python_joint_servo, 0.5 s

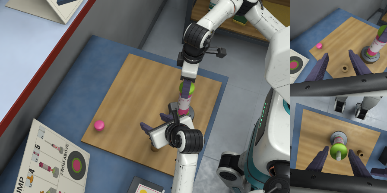R joints 111 22 -84 96 -68 101 -111, 409 -61 237, 0 0 -100, -13 99 0, 63. L joints 57 39 -29 130 -113 96 26, 470 109 228, 54 -45 -71, -64 -77 0, 64. Torso joints 295. Base. Camera 302 650 1239, 19 -52 -84, -93 -36 1
right.servo_j([1.946, 0.391, -1.471, 1.670, -1.193, 1.770, -1.937])
right.gripper.move(0.063)
left.servo_j([0.992, 0.684, -0.510, 2.264, -1.975, 1.671, 0.453])
left.gripper.move(0.064)
torso.move(0.295)
base.move(0.000, 0.000, 0.000)

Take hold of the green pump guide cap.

right.servo_j([1.953, 0.390, -1.480, 1.668, -1.186, 1.765, -2.418])
right.gripper.move(0.049)
left.servo_j([0.995, 0.683, -0.509, 2.263, -1.972, 1.674, 0.454])
torso.move(0.294)
